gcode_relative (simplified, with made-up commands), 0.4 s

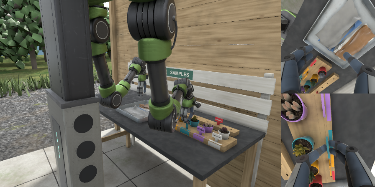R 543 -4 886, -5 0 -100, -100 0 5, 0, tips 0 -9 145, 12 8 147, -12 8 147. L 502 386 992, 0 0 -100, 82 57 0, 79, tips 0 49 145, 12 -47 147, -12 -48 147. Base. Camera -288 -658 1320, 58 78 -25, 80 -60 -1

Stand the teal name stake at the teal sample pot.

T1 G91 G1 X0.3 Y-0.1 Z-7.3
T1 M100 (middle) 0.0 -1.1 -0.7
T2 G91 G1 X0.0 Y0.0 Z0.0 A0.0 B0.0 C0.0 S79.4
